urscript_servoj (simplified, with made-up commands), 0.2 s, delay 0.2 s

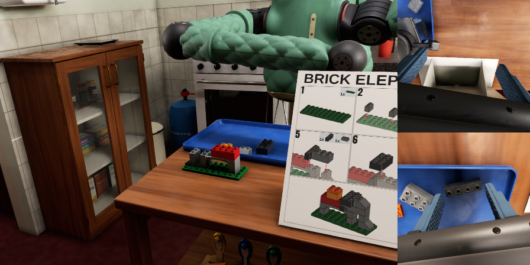R joints 90 -1 -95 92 -90 85 -18, 628 311 50, 0 0 -100, 93 36 0, 66. L joints 145 75 -125 119 110 -101 41, 581 469 319, 0 0 -100, 0 100 0, 110. Torso joints 554. Camera 1480 537 400, -74 -58 -34, -60 80 -7
right: servoj([1.5780, -0.0207, -1.6497, 1.6069, -1.5770, 1.4846, -0.3074])
right: rq_move(101)
left: servoj([2.5382, 1.3167, -2.1797, 2.0781, 1.9175, -1.7574, 0.7226])
left: rq_move(0)
set_torso([0.554])

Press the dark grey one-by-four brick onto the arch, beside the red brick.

right: servoj([1.5656, -0.0212, -1.6618, 1.6068, -1.5897, 1.4734, -0.3058])
